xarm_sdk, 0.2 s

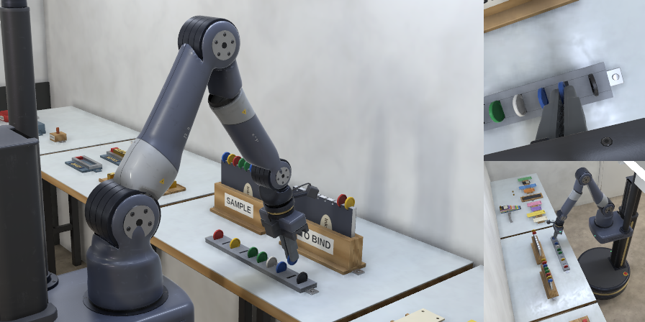R 497 7 888, 30 0 -95, 1 -100 0, 4. Base. Camera -542 -1137 1569, 59 76 -28, 79 -61 1
arm.set_servo_cartesian([497.2, 7.4, 887.7, 179.8, -17.7, 0.4])
arm.set_gripper_position(30)
base.move(0.0, 0.0, 0.0)

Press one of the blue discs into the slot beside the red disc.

arm.set_servo_cartesian([510.4, 11.5, 937.2, 180.2, -18.3, 0.2])
arm.set_gripper_position(0)
